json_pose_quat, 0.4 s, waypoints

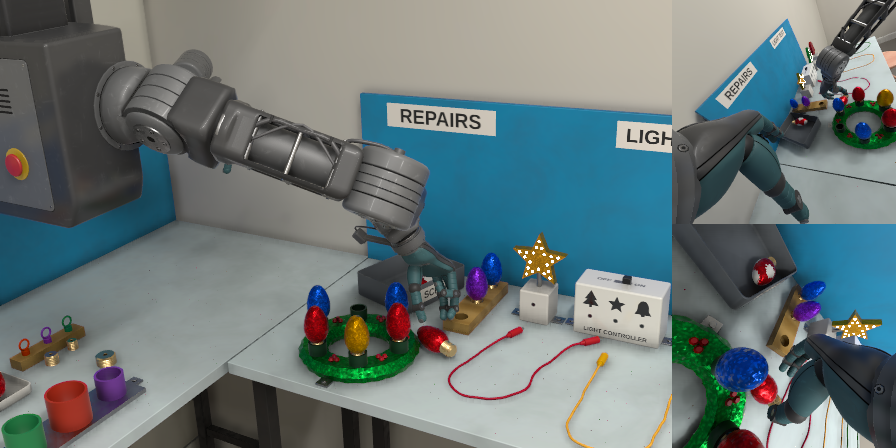R 438 -461 887, -37 -31 -87, 91 -29 -29, 53, tips 15 13 124, 24 81 125, 6 81 125, -10 40 67. L 456 -61 1126, 0 -3 -100, -61 79 -2, 96, tips 15 12 123, 21 -106 124, 4 -106 125, -13 -107 122. Camera -809 -1073 1610, 78 51 -36, 53 -85 -6
{"right": {"position": [0.438, -0.461, 0.887], "rotation": [0.008, 0.763, 0.596, -0.250], "gripper": 0.053, "thumb": [0.015, 0.013, 0.124], "index": [0.024, 0.081, 0.125], "middle": [0.006, 0.081, 0.125], "ring": [-0.010, 0.040, 0.067]}, "left": {"position": [0.456, -0.061, 1.126], "rotation": [0.007, 0.324, -0.946, 0.013], "gripper": 0.096, "thumb": [0.015, 0.012, 0.123], "index": [0.021, -0.106, 0.124], "middle": [0.004, -0.106, 0.125], "ring": [-0.013, -0.107, 0.122]}}

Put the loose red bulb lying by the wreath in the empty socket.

{"right": {"position": [0.434, -0.466, 0.853], "rotation": [0.010, 0.767, 0.593, -0.246], "index": [0.023, 0.081, 0.125]}}
